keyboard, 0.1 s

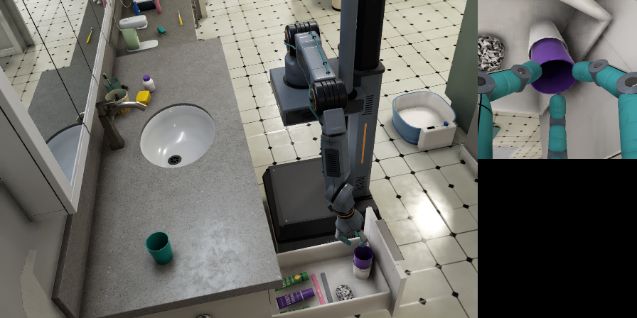R 252 1306 910, 26 96 -7, 96 -25 8, 35, tips 0 -26 146, 22 12 146, -22 13 146. Camera 1486, -9 68 73, 99 13 0

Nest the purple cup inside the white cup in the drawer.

> a6 r15 z7
